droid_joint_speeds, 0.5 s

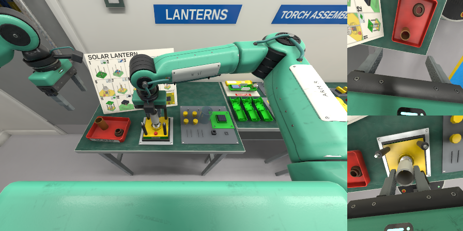R joints 100 8 -91 110 -88 88 -78, 434 84 132, 12 1 -99, 1 -100 -1, 35. L joints 103 73 -81 122 104 -105 -38, 447 361 216, 1 0 -100, -100 -1 -1, 90. Torso joints 529. Base. Head 0 52. Camera 130 2 513, 61 0 -79, 0 -100 0

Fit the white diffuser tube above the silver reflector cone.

[-0.03, 0.00, -0.03, 0.01, -0.04, -0.02, 0.01, 0.74, 0.00, 0.00, 0.00, 0.00, 0.00, 0.00, 0.00, 0.18, 0.000, 0.000, 0.000, 0.000, 0.00, 0.00]
